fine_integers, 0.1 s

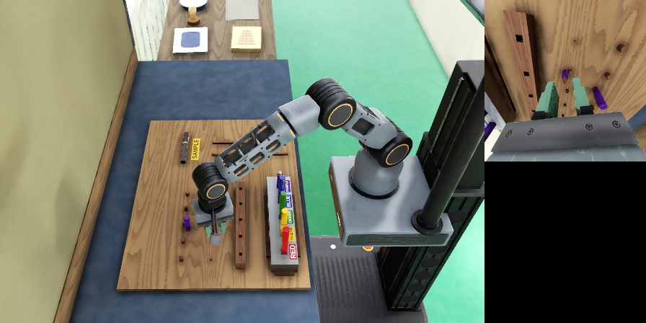R 548 229 78, 0 0 -100, 96 29 0, 27. Base. Camera 466 934 1088, 0 -68 -73, -100 0 -1
54756,22870,7788,-18699,-25224,-64,2712,0,0,0

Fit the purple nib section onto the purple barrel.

54751,22870,7435,-18705,-25220,-66,2712,3,1,2
